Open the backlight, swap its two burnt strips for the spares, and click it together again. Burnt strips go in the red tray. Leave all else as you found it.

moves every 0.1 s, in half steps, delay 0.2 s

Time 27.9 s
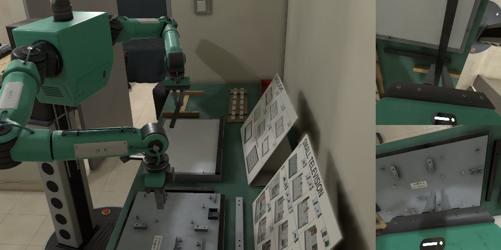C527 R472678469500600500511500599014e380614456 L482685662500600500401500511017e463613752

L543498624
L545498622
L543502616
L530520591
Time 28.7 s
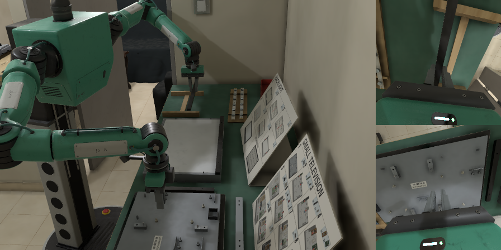C527 R472678469500600500511500599014e380615456 L498689709500600500401500511017e438592766

L496530498
L496514498
hold
hold
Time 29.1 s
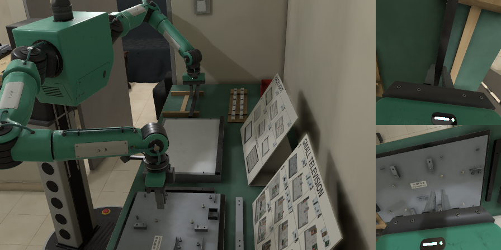C527 R472678469500600500511500599014e380614456 L499698710500600500401500511017e441595765

hold
L497512500500502500513
hold
hold
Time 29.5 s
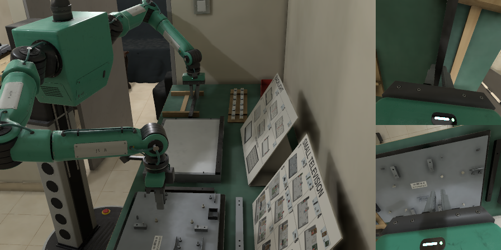C527 R472678469500600500511500599014e380615456 L499698710500600500401500511017e441595765

L497500500500500500500
L497496500
hold
hold
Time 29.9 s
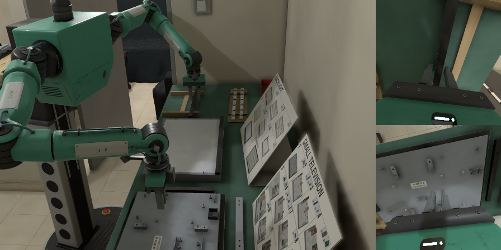C527 R472678469500600500511500599014e380615456 L499700710500600500401500511030e442596764

hold
L497466500
L499436493500500500503
L504424466
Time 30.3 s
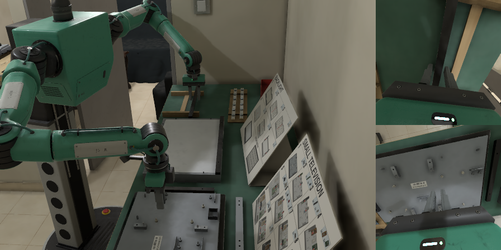C527 R472678469500600500511500599014e380615456 L499700710500600500401500511030e442596764

L511432436
L518458402
L523486380
L525498369e601568447
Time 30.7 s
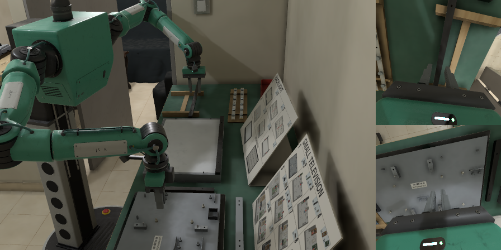C527 R471678469500600500511500599014e380615456 L500686703500600500401500511033e441595765

L525498369e603562434
L525496369
L520500370500498500500
L521498372
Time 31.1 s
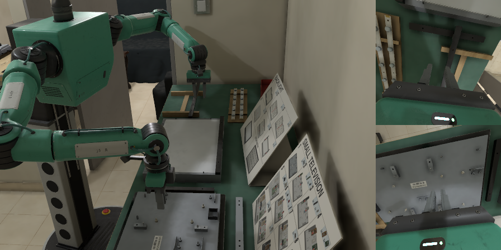C527 R472678469500600500511500599014e380615456 L506684676500600500401500511033e460608754

L524498372
L524498372
L524498372
L523496370e566526383
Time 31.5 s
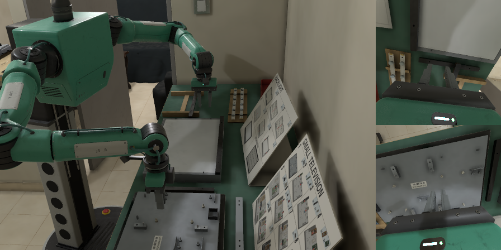C527 R472678469500600500511500599014e380615456 L511685649499600500401499510033e479620735

L521496372
L523498373
L523498373
L524498375
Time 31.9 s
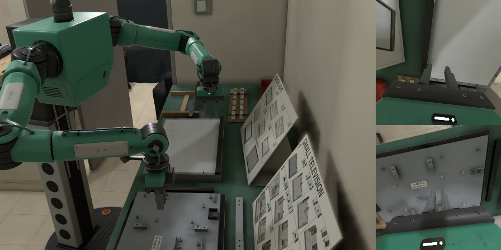C527 R472678469500600500511500599014e380615456 L517685621499600500401499510033e493626710

L521502384
L516516419
L510526457
L503522488
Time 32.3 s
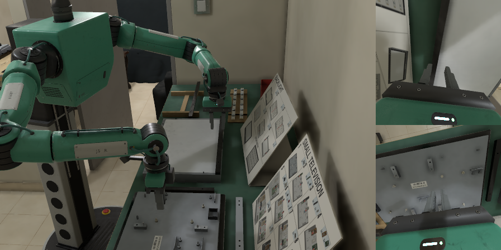C527 R472678469500600500511500599014e380615456 L522685594499600501401499510033e500629684

hold
hold
hold
hold
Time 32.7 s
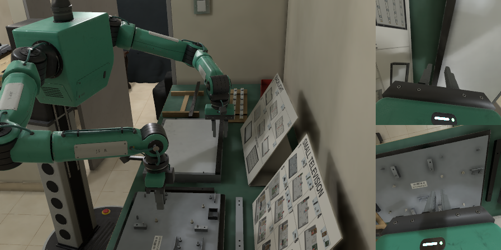C527 R472678469500600500511500599014e380615456 L523689588499600500401499510033e500631678

hold
L500498503
hold
hold
L498512501
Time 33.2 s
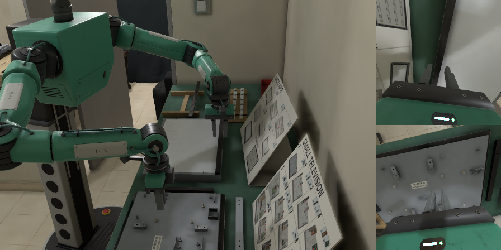C527 R471678469500600500511500599014e380615456 L523689588500600500401500510033e500631678

L498526501
L498534501499500498500
L500528503
L498516504
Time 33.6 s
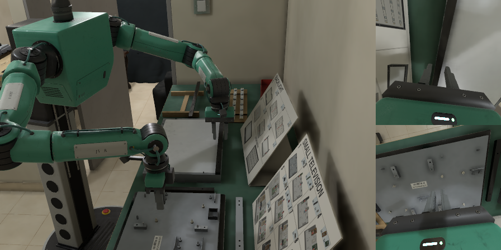C527 R471678469500600500511500599014e380615456 L523693588500600500401500510033e500632678

hold
hold
L498498501500500500467
hold
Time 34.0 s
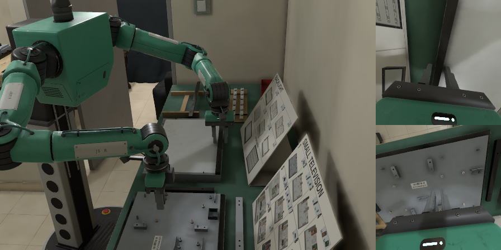C527 R472678469500600500511500599014e380615456 L523696588500600500401500510033e499634678

hold
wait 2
L500490503
L500480503
L500472503
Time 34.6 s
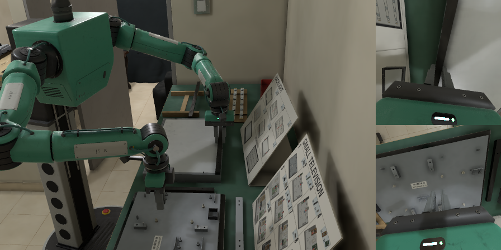C527 R472678469500600500511500599014e380615456 L523696588500600500401500510017e499634678

L497478502
L497486502
hold
hold
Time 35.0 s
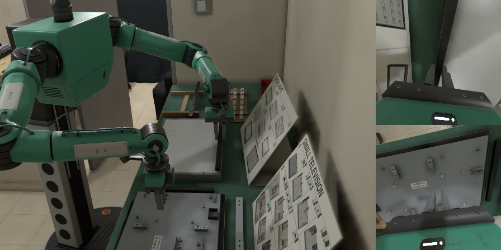C527 R471678469500600500511500599014e380615456 L523692588500600500401500510017e500632678

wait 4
L498498504
hold
hold
hold
R505496516494488492500 L524496479
R515496532486476485500 L546498459
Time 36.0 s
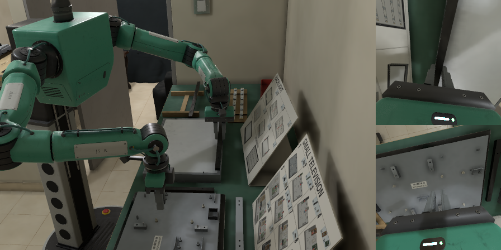C527 R472678469500600500511500599014e380615456 L523692588500600500401500510017e500632678

R523496548478464479500 L550514451
R528494559475456474500 L542534460
R530492571472452471500 L524548479
R529490579471452469500 L508552497
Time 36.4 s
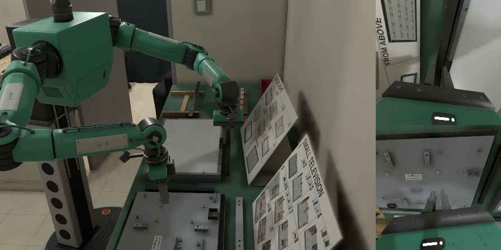C527 R475678476513599490492511599014e380615456 L532694580499600500401499510017e501631669

R527490590473452468500e512506503 L500546503
R524490598476452466500e512514506 L497534502
R519488609477450464500e513522507 L498518501
R516490617478452466500e517532509
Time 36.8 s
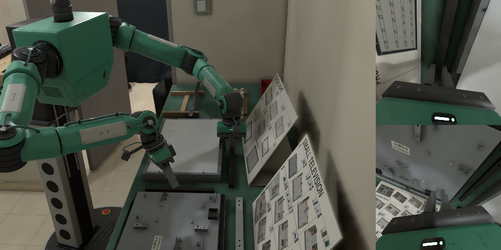C527 R482677493540589479464536586014e381617457 L534704578500600500401500510017e499635664

R515488626482454464500e527536515
R511490631483456462500e530542519
R504488634486460463500e534550524
R501486634489466463500e536560530
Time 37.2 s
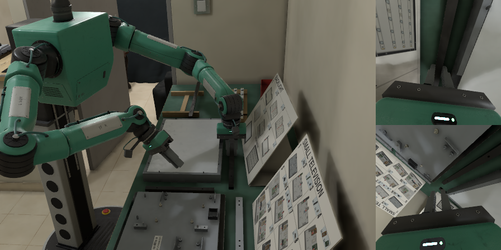C527 R486675518568572486450559563014e384622459 L534705578500600500401500510017e498636663

R495486633490470462500e540566538
R491486631490474462500e541570546
R485486631490480462500e543578555
R480484627489486460500e545584567
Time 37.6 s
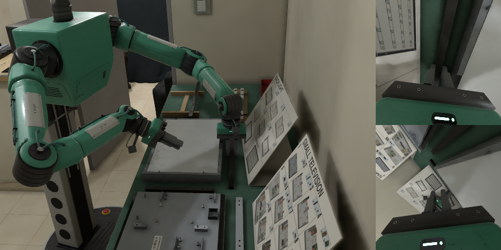C527 R485673546586550499455577545014e392635465 L534705578500600500401500510017e498636663

R472484623484492460500e547588580
R462484616476498460500e547588593
R448484599466506463500e542582599
R436490578457514468500e532574597
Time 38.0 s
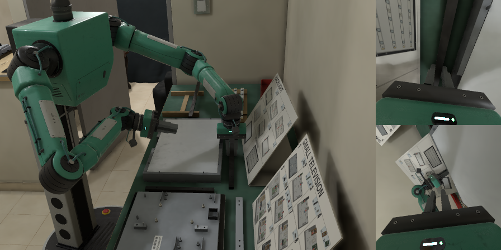C527 R481670573597525504475591532014e402652479 L534705578500600500401500510017e498636663

R423514558459516474500e510564584
R416542543468514482500e486558567
R421570532481508492500e469550547
R431586526e462542532
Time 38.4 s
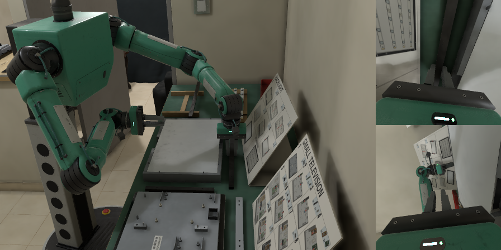C527 R466671588600503491497600506014e408668499 L534705578500600500401500510017e498636663

R452584517499500498500e466530522
R470574511e475520514
R485560504e485512510
R491548502e488508507
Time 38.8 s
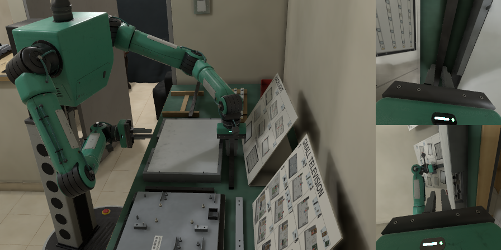C527 R454688593599500489500600500014e400678507 L534705578500600500401500510017e498636663

R496528501e495504504
Re498500501
hold
R500498500
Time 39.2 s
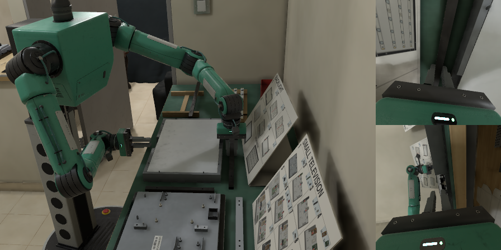C527 R452697593599499489500600500014e398680509 L534705578500600500401500510017e498636663

hold
hold
L498506501500500500513
hold
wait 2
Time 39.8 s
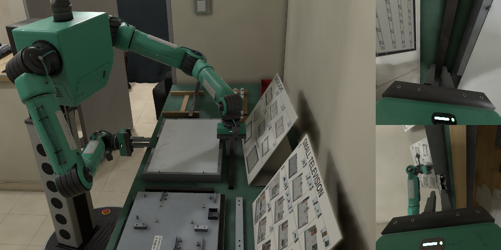C527 R452697593599500489500600500014e398680509 L534706578500600500401500510027e498636663

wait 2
R514500499 L498472501
R532502498 L498442501
R540502496 L501424502
R540500496 L498424501
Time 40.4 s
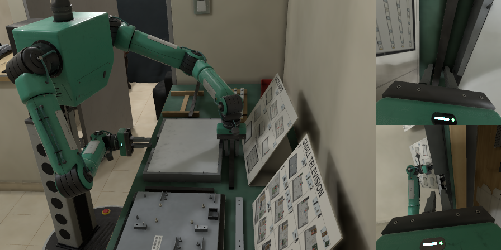C527 R453697593599500489500600500014e398680509 L534704578500600500401500510030e499635663

R540498496e524488499 L497428500
R535498496e524488499 L496440501
R522498498 L498466501
L498488501
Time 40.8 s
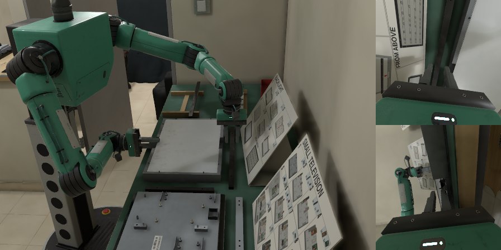C527 R462697592599500489500600500014e402678509 L534689578500600500401500510030e501628665

hold
R497500500500500500486
hold
L498498501
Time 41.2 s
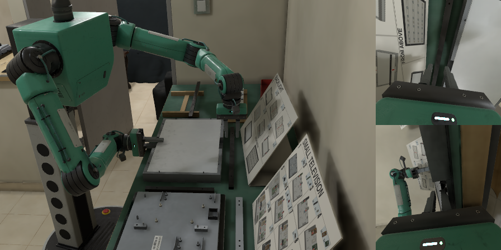C527 R465697592599500489500600500014e404677509 L534685578500600500401500510030e502627665

hold
R497498500
R497486500
R499472498
R500464500
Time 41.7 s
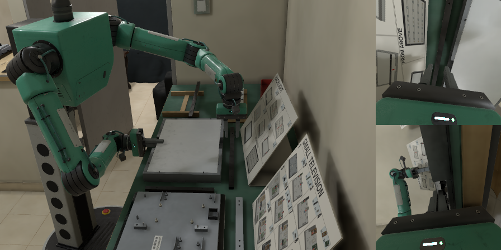C527 R465697592599500489500600499002e404677509 L534685578500600500401500510030e502627666

R498464501
R498476501
hold
hold
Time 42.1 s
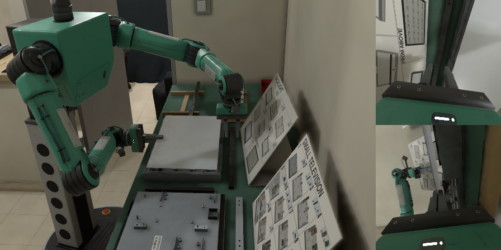C527 R465691592599501489499600500002e404676507 L534685578500600500401500510030e502627666

hold
hold
L497498500
hold
hold
L497498500
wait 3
R497496500499500496500
hold
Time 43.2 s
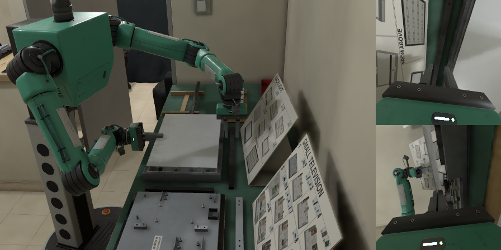C527 R466690592599501489499600500002e404676507 L534685578500600500401500510030e502627665

hold
R498498501
hold
R498496497
R496484478e501486479
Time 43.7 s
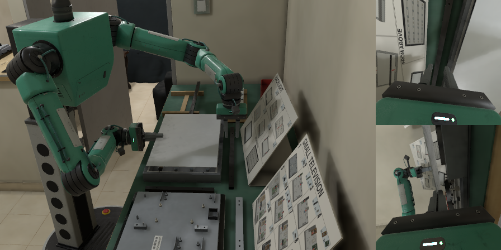C527 R465690592599500489500600500002e404676507 L534685578500600500401500510030e502627665

R493474455e495474455
R490478426e481460431
R488488403e465450413
R485494387500502497500e453440405
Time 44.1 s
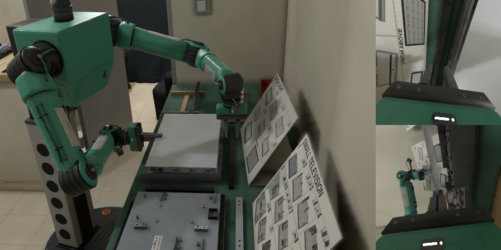C527 R465687585599500489500600500002e403673503 L534685578500600500401500510030e502627665

R484498383e447434407
R484498383e443428410
R484498383e437426417 L498498501
R486498381499502498500e434422425
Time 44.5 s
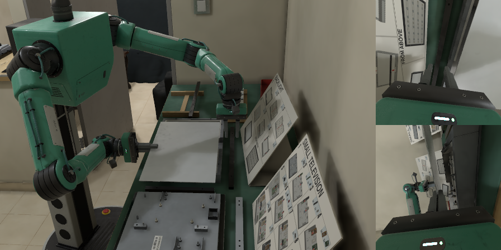C527 R462686561599500489500600500002e394661483 L534685578500600500401500510030e502626665

R486498381e431422435
R486498381e431422445
R487500383e432424452
R487498383499502498500e432426462
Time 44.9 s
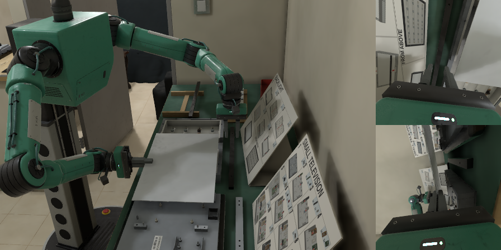C527 R459686536599500489500600500002e380644467 L534685578500600500401500510030e502626665

R484500383e434432471
R484498383e437436478
R487498383e439444484
R486498384499504498500e446450489
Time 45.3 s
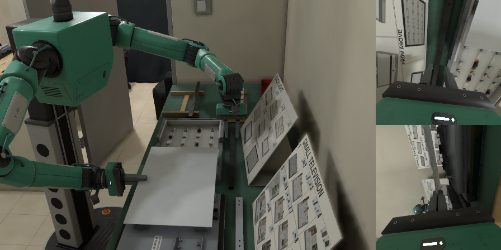C527 R456687510599500489500600500002e365628458 L534685578500600500401500510030e502626665

R487498389e453454491
R489496412499502498500e469468496
R493496439
R495496471
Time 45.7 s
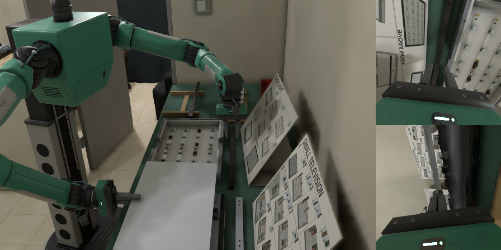C527 R454686486599500489500600500002e352617456 L534685578500600500401500510030e502626665

hold
R500496503
hold
hold
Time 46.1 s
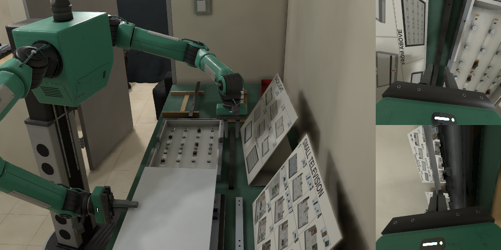C527 R453686480599500488500600500002e349614456 L534685578500600500401500510030e502626665

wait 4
L473498511500500500496
R498496504500498497500 L444498523
R498494504 L417498534
R498494504499500498500 L400498540
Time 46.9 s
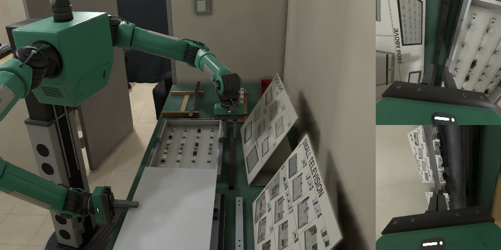C527 R453687480599500488500600500002e350614456 L530685579500600500401500510026e502627666

L391500542
L394506540
L412522533
L437536524
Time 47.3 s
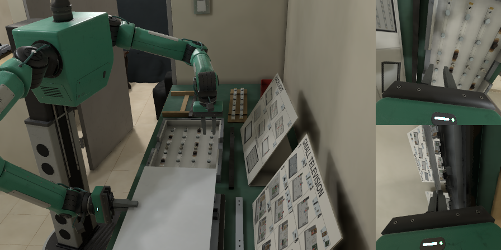C527 R453686480599500489500600500002e349614456 L510685586501600500401501510026e501630678

L463544514
L483542508
L494526505
hold
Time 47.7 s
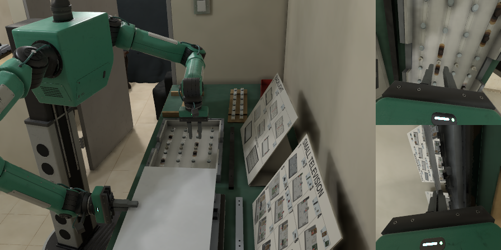C527 R453686480599500489500600500002e349614456 L498692590500600500401500510026e498635683

hold
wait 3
L501498504
hold
hold
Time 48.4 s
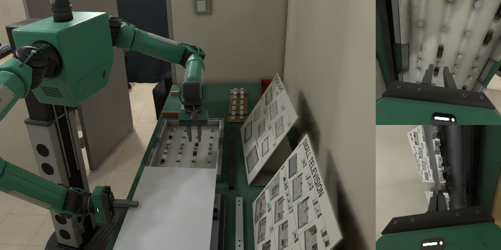C527 R453686480599500489500600500002e349614456 L498695591500600500401500510026e498636683

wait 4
L498516501
L498534501
L498542504498500501500
L498536504
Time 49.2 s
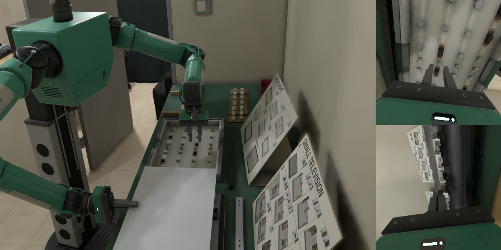C527 R453686480599500489500600500002e349614456 L498696591500600500401500510026e497637683

L500520503
hold
L500498503
L500498503500500500474
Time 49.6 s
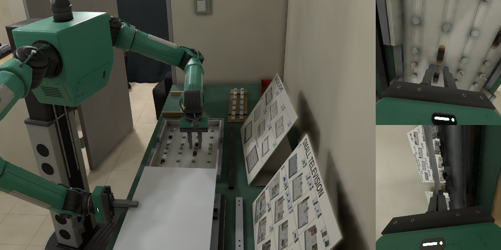C527 R453686480599500489500600500002e349614456 L498703591500600500401500510026e496640683

hold
hold
hold
hold
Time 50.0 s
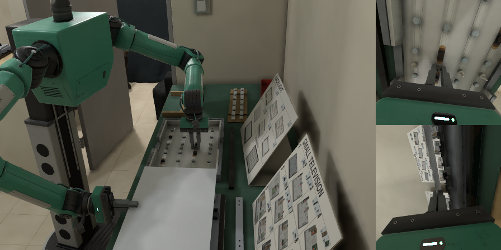C527 R453686480599500489500600500002e349614456 L498703591499600500401499510013e496640683

L497490502
L498480504
L498474504
L498478501
L498486501
